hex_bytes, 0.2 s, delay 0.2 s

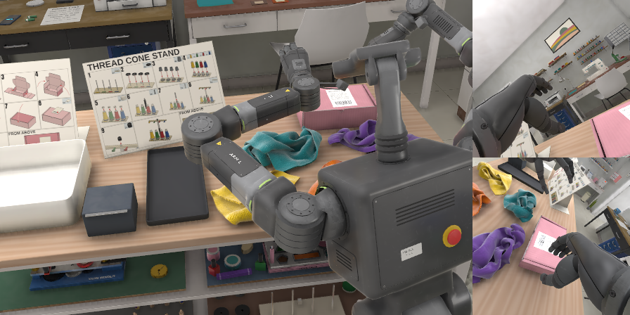R 409 695 1479, -3 99 -12, -100 -2 7, 52, tips 15 13 125, 21 80 126, 4 81 126, -12 81 122, -28 83 109. L 143 637 1409, -7 57 82, 5 82 -57, 82, tips 15 2 124, 21 -95 126, 3 -95 126, -13 -95 122, -27 -97 106. Base. Camera 856, -3 56 83, 100 5 0

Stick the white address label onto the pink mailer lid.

7FA7F37FA8008008005A18008008008008008008008008008008008007FA81680180080080080080080021A800800800800800800800800800800800800800800800800800800
